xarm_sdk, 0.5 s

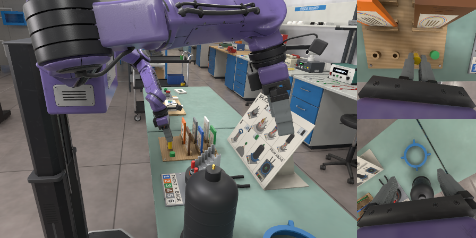R 532 -416 395, 32 -12 -94, -35 -94 0, 94. L 351 167 65, 30 -3 -95, -12 -99 0, 16. Base. Camera 250 -860 583, 13 92 -38, 99 -13 2
right.set_servo_cartesian([531.9, -415.9, 394.7, 179.8, -19.9, -20.2])
right.set_gripper_position(850)
left.set_servo_cartesian([350.9, 166.8, 64.6, -179.8, -17.6, -7.0])
left.set_gripper_position(147)
base.move(0.0, 0.0, 0.0)

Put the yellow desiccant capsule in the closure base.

right.set_servo_cartesian([531.9, -415.9, 394.6, 179.8, -19.9, -20.2])
left.set_servo_cartesian([372.5, 132.4, 140.9, -179.9, -17.6, -5.2])
left.set_gripper_position(3)
